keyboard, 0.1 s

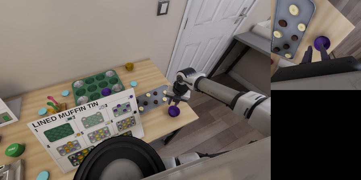R 218 576 351, 0 100 0, 94 0 -33, 25. Base. Head -16 52. Camera 669, 0 79 62, 100 0 0

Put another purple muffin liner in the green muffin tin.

> d4 f5 s5
